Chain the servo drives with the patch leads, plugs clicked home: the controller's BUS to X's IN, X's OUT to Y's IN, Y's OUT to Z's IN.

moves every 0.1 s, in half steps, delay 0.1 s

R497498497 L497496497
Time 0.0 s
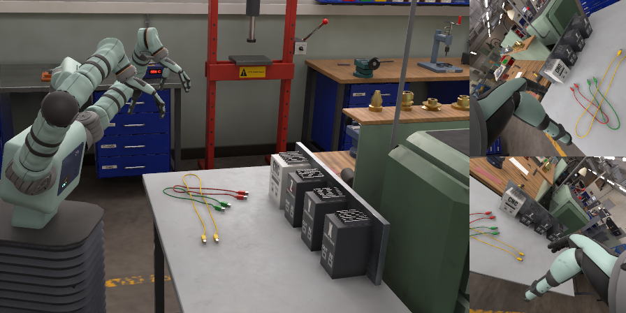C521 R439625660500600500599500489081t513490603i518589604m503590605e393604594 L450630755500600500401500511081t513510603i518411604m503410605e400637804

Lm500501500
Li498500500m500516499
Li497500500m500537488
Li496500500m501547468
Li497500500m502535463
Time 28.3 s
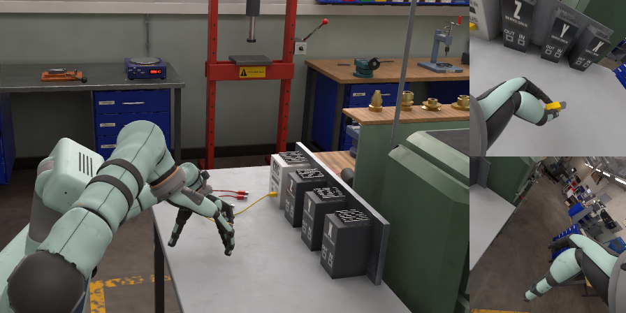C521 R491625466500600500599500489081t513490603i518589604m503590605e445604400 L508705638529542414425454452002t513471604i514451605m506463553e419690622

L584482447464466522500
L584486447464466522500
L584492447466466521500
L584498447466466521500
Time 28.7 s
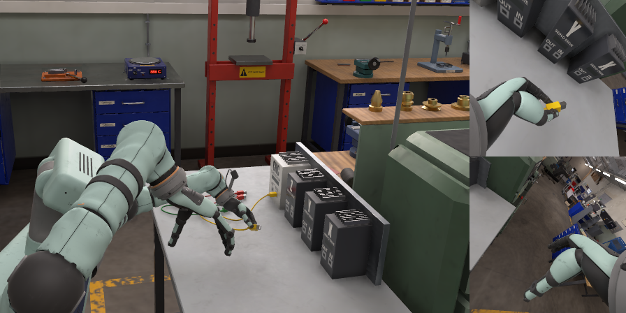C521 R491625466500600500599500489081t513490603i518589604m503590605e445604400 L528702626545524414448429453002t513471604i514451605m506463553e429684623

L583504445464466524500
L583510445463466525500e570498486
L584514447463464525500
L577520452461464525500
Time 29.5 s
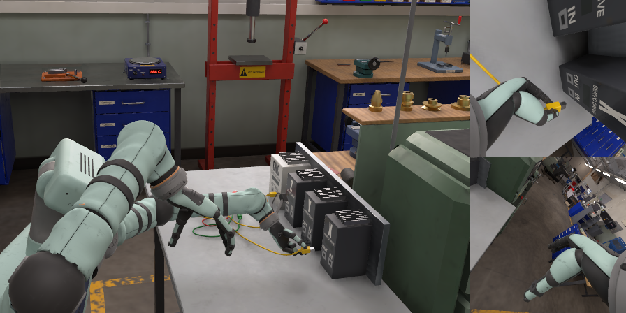C521 R491625466500600500599500489081t513490603i518589604m503590605e445604400 L563710607578504438497401489002t513471604i514451605m506463553e455685615

L521516487485484511500
L516520491492490506500
L515520494
L511514495
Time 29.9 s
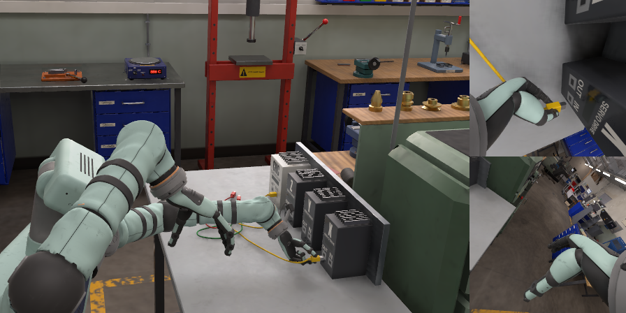C521 R491625466500600500599500489081t513490603i518589604m503590605e445604400 L568715605584504446504400500002t513471604i514451605m506463553e460688612

L504506498
L499502498
hold
hold
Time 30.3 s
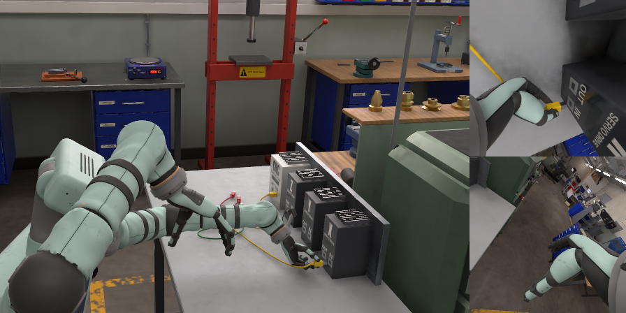C521 R491625466500600500599500489081t513490603i518589604m503590605e445604400 L569717604584504446504400500002t513471604i514451605m506463553e461689611

hold
hold
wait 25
L503494497500492500500
L509494496500486500500
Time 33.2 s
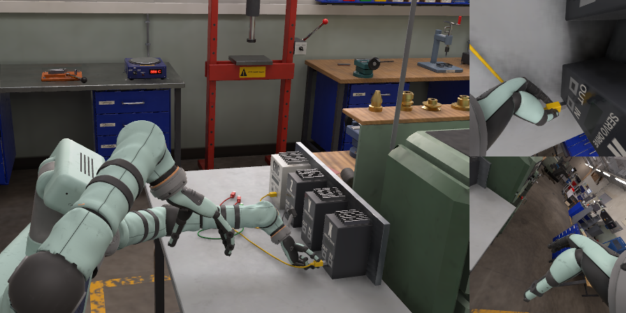C521 R491625466500600500599500489081t513490603i518589604m503590605e445604400 L570717604586504449504400500002t513471604i514451605m506463553e461689611

L509496496502490499500
L508496499
L509496501
L506496499
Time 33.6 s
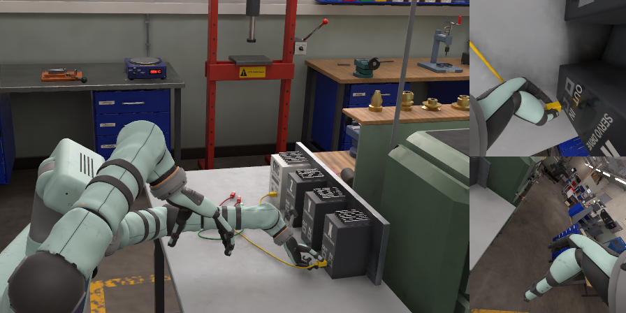C521 R491625466500600500599500489081t513490603i518589604m503590605e445604400 L573717605587504451504400499001t513471604i513451605m506463553e462689610

hold
hold
L502494499
L506494499
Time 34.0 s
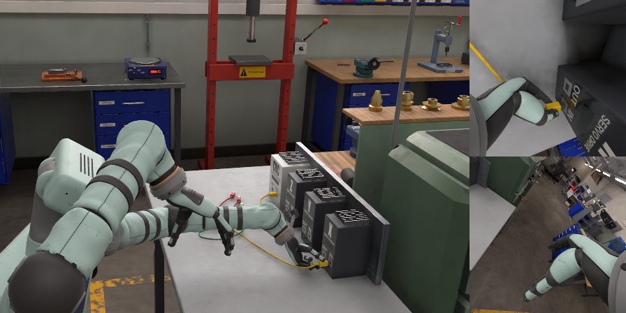C521 R491625466500600500599500489081t513490603i518589604m503590605e445604400 L573717605587504451504400499001t513471604i513450605m506463553e463689609

L509494501
L509496501
L512494502
L513494501
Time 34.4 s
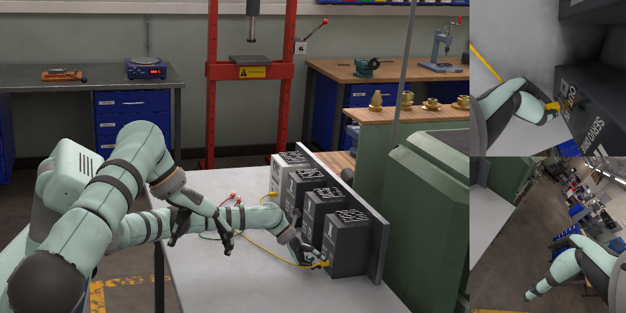C521 R491625465500600500599500489081t513490603i518589604m503590605e445604400 L575717605587504451504400499001t512470603i513450605m506463553e465689607

L515496500
L515496500
hold
hold
